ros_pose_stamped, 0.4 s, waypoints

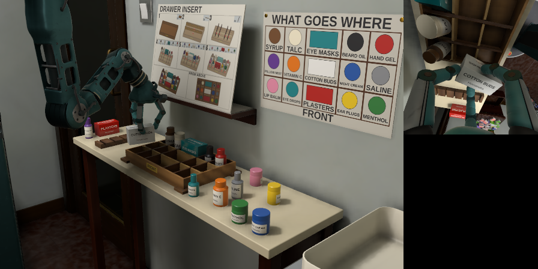R 367 178 928, 3 10 -99, -99 11 -2, 47, tips 0 -31 152, 27 16 152, -27 16 152. Base. Camera -54 -1131 1335, 41 86 -31, 90 -44 -1
pose: {position: {x: 0.3672, y: 0.1776, z: 0.9285}, orientation: {x: -0.665, y: 0.745, z: 0.027, w: 0.046}}
gripper: {position: 0.0466}
thumb: {thumb_x: 0.0000, thumb_y: -0.0315, thumb_z: 0.1524}
index: {index_x: 0.0275, index_y: 0.0159, index_z: 0.1524}
middle: {middle_x: -0.0274, middle_y: 0.0158, middle_z: 0.1524}
base: {forward: 0.0000, left: 0.0000, turn_left: 0.000}

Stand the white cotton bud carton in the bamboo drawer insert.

pose: {position: {x: 0.3890, y: 0.1119, z: 0.9271}, orientation: {x: -0.481, y: 0.875, z: 0.037, w: 0.045}}
gripper: {position: 0.0322}
thumb: {thumb_x: 0.0000, thumb_y: -0.0274, thumb_z: 0.1511}
index: {index_x: 0.0204, index_y: 0.0124, index_z: 0.1505}
middle: {middle_x: -0.0210, middle_y: 0.0121, middle_z: 0.1506}
base: {forward: -0.0001, left: 0.0000, turn_left: 0.000}
